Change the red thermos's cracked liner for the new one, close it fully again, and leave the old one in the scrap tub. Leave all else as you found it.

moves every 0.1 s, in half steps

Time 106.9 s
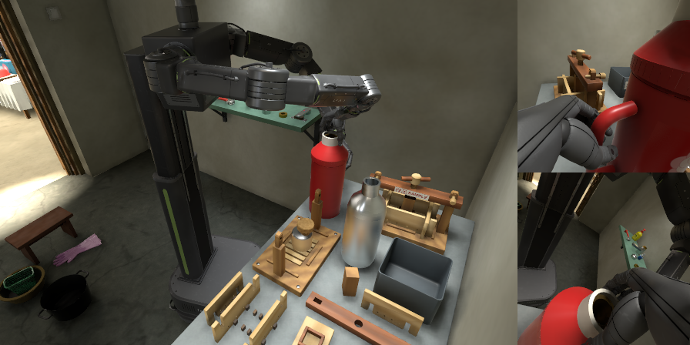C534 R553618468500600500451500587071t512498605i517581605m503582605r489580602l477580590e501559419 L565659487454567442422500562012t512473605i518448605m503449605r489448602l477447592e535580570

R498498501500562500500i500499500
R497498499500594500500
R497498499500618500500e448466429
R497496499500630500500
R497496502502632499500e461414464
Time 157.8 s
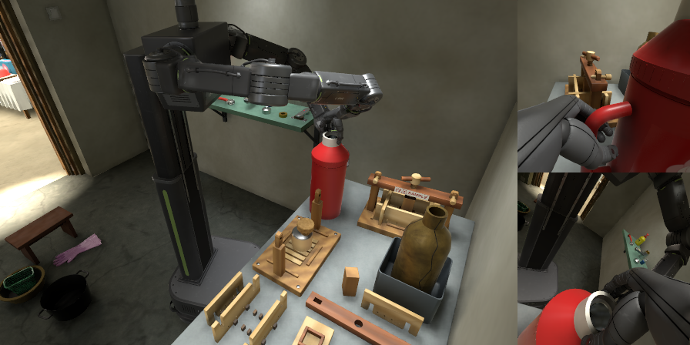C534 R553618467500600501446499584052t513507604i518571605m503572605r490568602l477569592e503557419 L564659485463567435413500549012t513473604i518449606m503448605r490448602l476447592e530586577

Rt501522497
R496500501500518500500t501522497i499486499m500493499r500498500l500499500
R497502502500544500500m500492500r500497500
R497502502500578500500e467482445
R497504502500606500500l500499500
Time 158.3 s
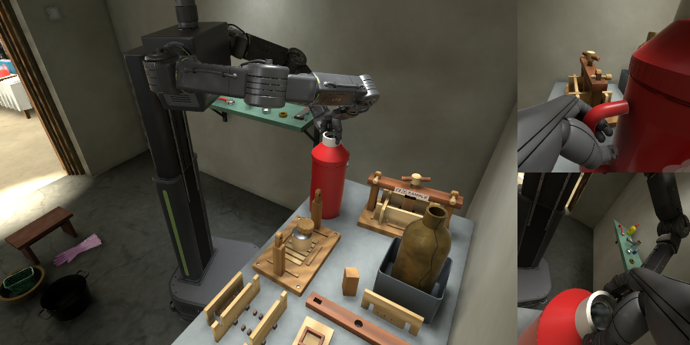C534 R553618468500600500463500593051t512508604i518571605m503572605r490567602l477568592e500556415 L564659485463567435413500549012t513473604i518449606m503448605r490448602l476446592e530586577

R496504501500624500500e447450430 Ll501500500
R498504501500634500500
R498506504501638502500e472390490
R498506508503636501500
R498504501502614499500e509340598
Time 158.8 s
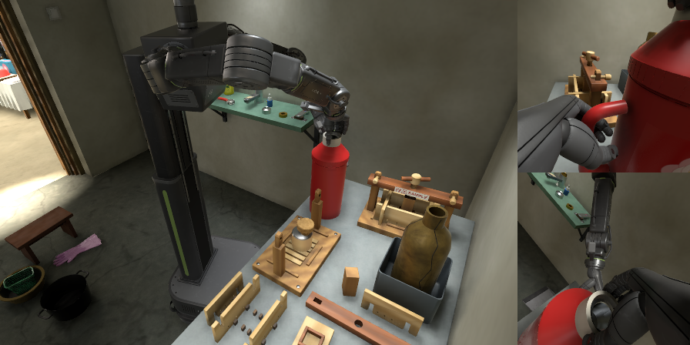C534 R553618469499600499551501586051t512507604i518570605m503571605r490567602l477567592e493538408 L563659485463567435413500550012t513473604i518449606m503448605r490448602l477446592e530586577

R498504497502582499500e510386588
R498504497503552501500t504523497i499488499m500494499e506444554 Ll501501499
R494504499501536502500
R496504498501530502500
R498504497500530500500 Ll500501500
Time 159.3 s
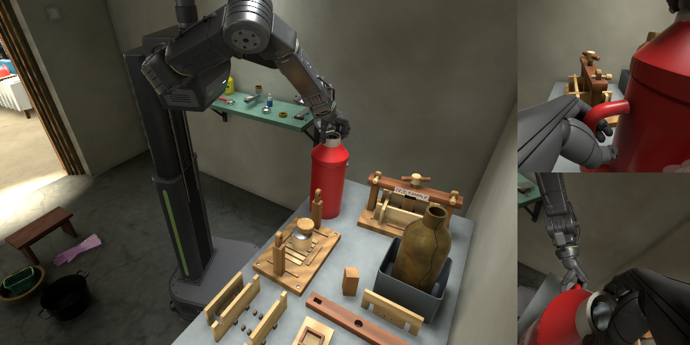C534 R553618469499600501581500559051t512507604i518570605m503572605r490567602l477567592e493525417 L564659485463567435413500550012t513473604i518449606m503448605r490448602l478446591e530587577

R499504498499532498500e497554456 Ll500501500
R499504498499532498500
R499504498499532498500e499552467 Ll500501500
R499504498500548500500
R501504497498580501500
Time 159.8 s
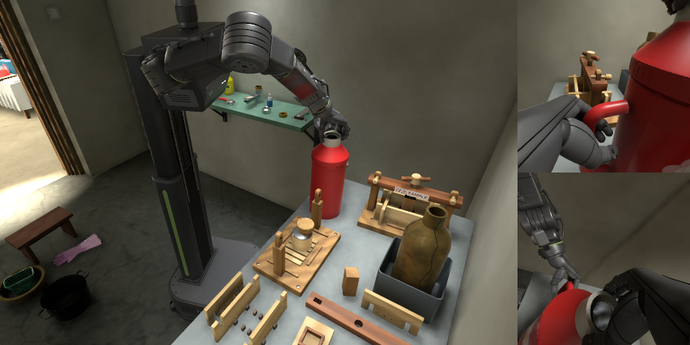C534 R553619469500600501593500537051t512508604i518570605m503572605r490567602l477567592e492534409 L564659485463567435413500549012t513473604i518449606m503448605r490448602l477446591e530586577

R502504499498612501500e534534532
R502504499498630501500
R502504499497636499500e555512583
R501504497497638499500e556500602
R501506497497638499500e551476627
